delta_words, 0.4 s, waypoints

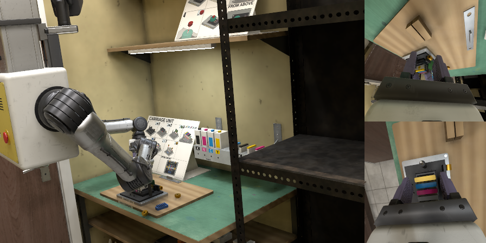R -258 573 1769, -37 82 43, 75 0 66, 62. L -258 556 1942, -2 94 -34, 100 0 -6, 38. Base. Camera 678, -2 20 98, 99 10 0

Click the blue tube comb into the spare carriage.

R right 57 up 32 near 17 tipaway 2 cw 5 tipleft 1 L right 0
